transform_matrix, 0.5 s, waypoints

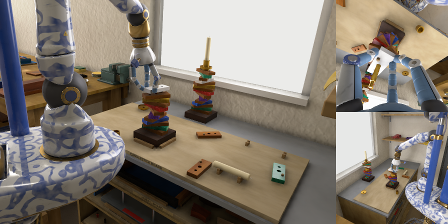R 360 134 234, 16 3 -99, -34 94 -3, 25, tips 0 -41 148, 7 7 147, -8 6 147. Base. Camera -49 -721 499, 48 80 -36, 87 -49 5
matrix: -0.926 -0.344 0.156 0.360 -0.345 0.938 0.027 0.134 -0.156 -0.029 -0.987 0.234; gripper: 0.025; thumb: 0.000 -0.041 0.148; index: 0.007 0.007 0.147; middle: -0.008 0.006 0.147
base: 0.000 0.000 0.000

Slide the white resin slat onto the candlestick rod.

matrix: -0.927 -0.328 0.182 0.360 -0.329 0.944 0.025 0.135 -0.180 -0.036 -0.983 0.221; gripper: 0.010; thumb: 0.000 -0.018 0.142; index: 0.000 -0.008 0.139; middle: -0.002 -0.008 0.140
